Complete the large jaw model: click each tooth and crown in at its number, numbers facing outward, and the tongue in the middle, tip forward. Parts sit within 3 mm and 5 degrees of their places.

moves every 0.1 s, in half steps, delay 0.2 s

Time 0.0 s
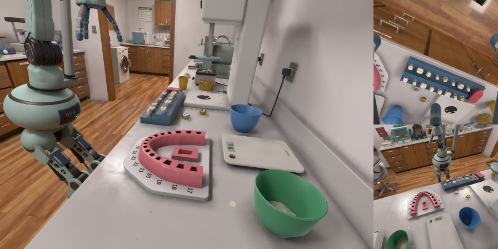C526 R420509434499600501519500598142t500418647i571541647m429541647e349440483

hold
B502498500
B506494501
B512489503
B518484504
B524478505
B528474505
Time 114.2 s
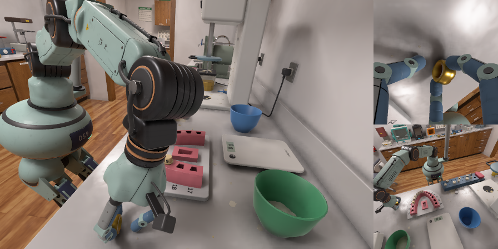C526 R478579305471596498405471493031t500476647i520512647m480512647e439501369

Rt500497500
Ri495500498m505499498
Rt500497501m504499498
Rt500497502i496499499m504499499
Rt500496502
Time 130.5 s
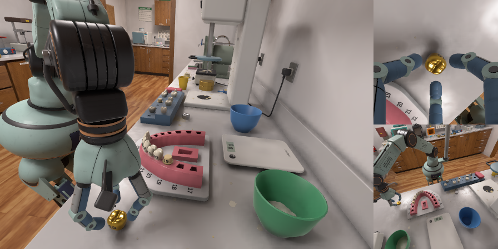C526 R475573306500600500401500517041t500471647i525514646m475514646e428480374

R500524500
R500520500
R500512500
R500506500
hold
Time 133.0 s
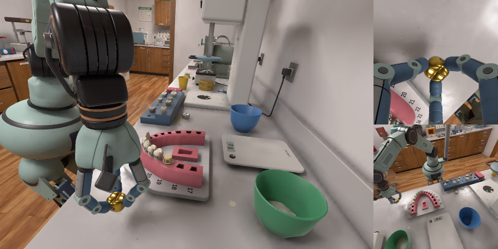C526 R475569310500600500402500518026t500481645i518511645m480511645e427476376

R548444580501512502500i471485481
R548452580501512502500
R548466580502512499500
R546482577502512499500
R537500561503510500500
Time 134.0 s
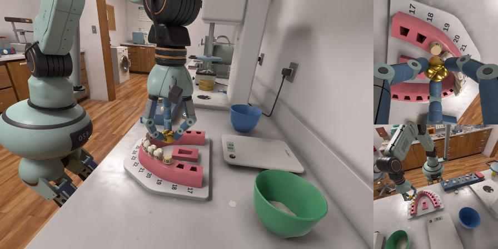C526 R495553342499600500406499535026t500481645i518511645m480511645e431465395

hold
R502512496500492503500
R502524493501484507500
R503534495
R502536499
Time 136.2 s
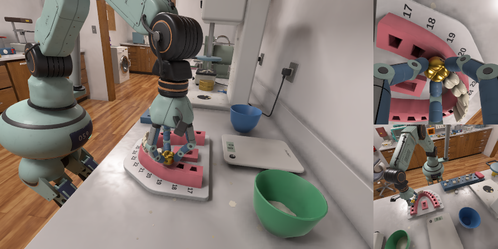C526 R495567341497600501404497527026t500481645i518511645m480511645e435471392

R498500501
R498496501
R498494501
R498494501
hold
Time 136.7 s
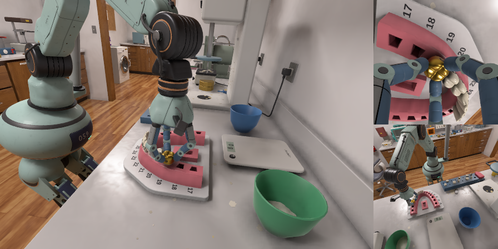C526 R495567341496600501404496527025t500481646i518510645m480511646e435471392

hold
R500496500t500513494i485493492m516491492
R500498500t500501500i500500501m501500500
Rt500498500i502501500m498501500
Rt500497500i502501500m498501500
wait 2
R500492500m501500500
R500480500
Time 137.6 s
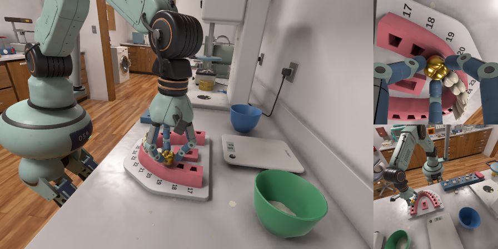C526 R495566341496600501404496527032t500477646i520511646m478512646e435471392

R500468500t500498500i501501500
R498462504500498500500
R497458521500488500500i501502501m499500500
R494456545502476499500
R490468574503460497500i501501501m499501500
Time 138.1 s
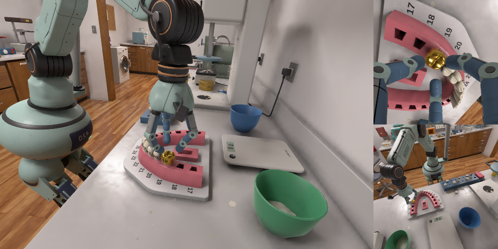C526 R495559342497600501403497526033t500475646i521511646m479512646e433469393

R486484594503446497500
R484494612504436499500
R484498622506430498500t500499500
R484498628505428496500
R481500628503428495500
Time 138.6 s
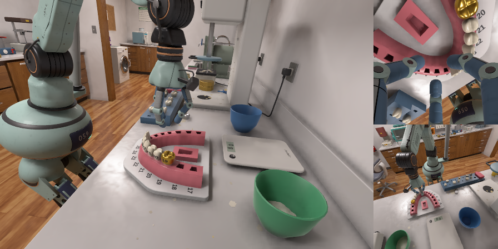C526 R492553366498600502402499479035t500475646i522513647m478513646e426457406

R481500630505426493500
R482500629506426495500
R482500629503426495500
R484500628503428495500
R484500631505428493500
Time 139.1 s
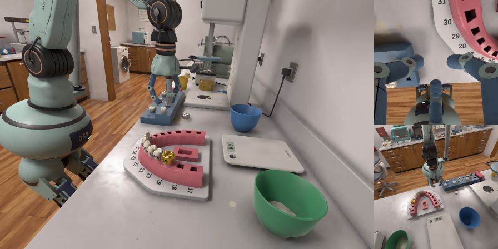C526 R487553400501600505437504422036t500474646i522513647m478513646e415448421

R484500631503426492500
R484500631501426492500
R482500629501428492500
R484500628503428492500
R482500629503428492500
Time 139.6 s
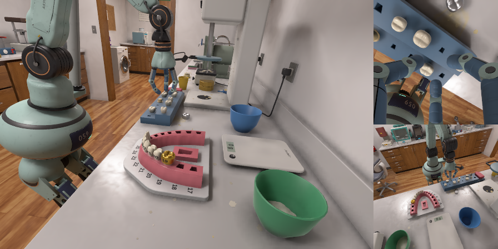C526 R483553432504600506495507400036t500474646i522513647m478513646e407443429

R484500628501428492500
R485500627499430490500
R487506620499434490500
R488514608501440492500
R490524586502452493500
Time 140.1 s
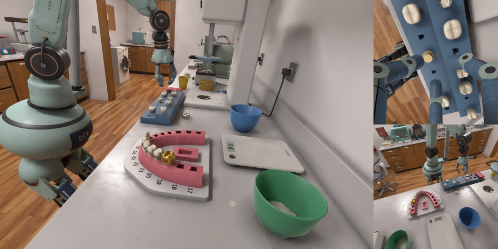C526 R478553466507599509559503419036t500474646i522513647m478513646e406443435

R493530559502468496500
R498520531502484499500
R501508510502494499500
hold
R500500500
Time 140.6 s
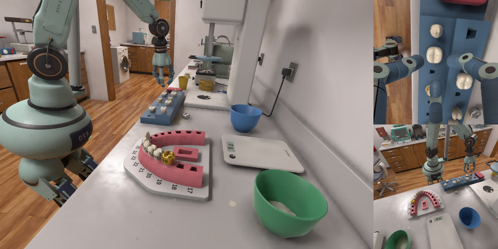C526 R476559486508599512585499448036t500474646i522513647m478513646e411445441

R500502500
R500510500
R502522499
R502532499
R503538500
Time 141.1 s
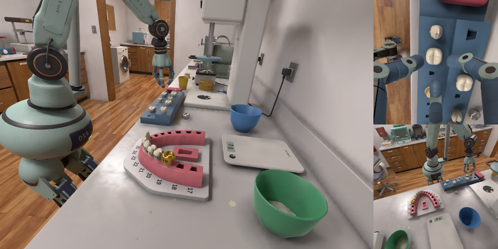C526 R476560486509599512585499448036t500474646i522513647m478513646e411446441

R500538500
R500536500
R500528500
R499522498
R500514500
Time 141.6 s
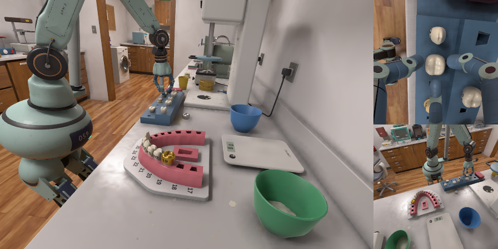C526 R476569486508599512585499448036t500474646i522513647m478513646e416448444

R500508500
hold
hold
Rt500504500i495498500m504498500
hold
Rt500504500i495497500m504498500
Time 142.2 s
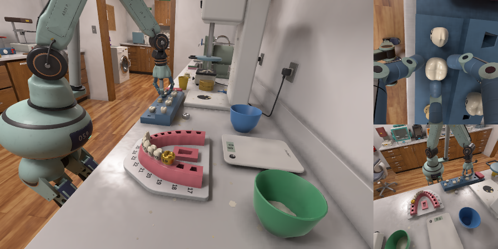C526 R476573486509599512585499448036t500474646i522513647m478513646e418449445

Rt500504500i500500499m504497500
Rt500499500i498499499m501499500
Rt500508496i486492493m512493494
Rt500516492i476486487m521488487
Rt500518491i476486486m522487486
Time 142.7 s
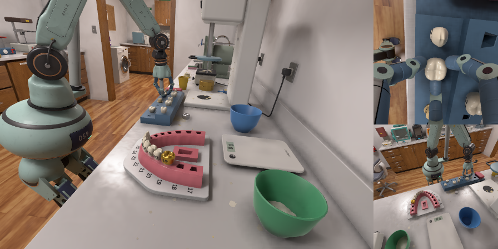C526 R476572486509599512585499448029t500478647i520512647m481511647e418449445

Rt500517492i478487487m521488487
Rm521489488
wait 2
R500488500
R500474500
R500462500
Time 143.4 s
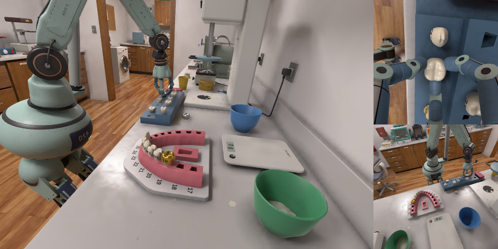C526 R476573486509599512585499448025t500479646i517510646m482510646e418449445

R500454500
R500444500
R502438496
R504436478498494501500
R508444454498488501500
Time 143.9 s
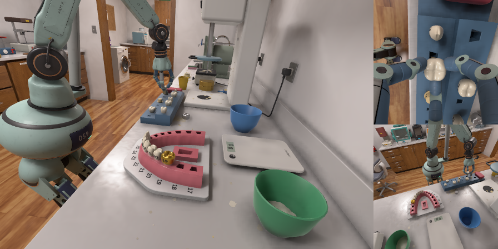C526 R476562486509599512585499448025t500479646i517510646m482510646e412446442

R514462427498480501500t500518491i477486486m522488487
R520480404497474503500t500520490i474484483m525486484
R524492384496470501500t500518491i477486486m522488487
R526498374497466500500t500520490i474484484m525486485
R523502368497464500500t500523488i472483481m527485482
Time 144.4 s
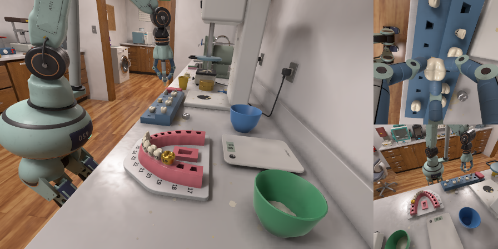C526 R479549471506599513592500460025t500479646i517510646m482510646e405443435

R523502368496464501500t500524487i471482479m529484480
R525502370496466501500
R526502369496466501500
R526500369497464500500
R525502370497464500500
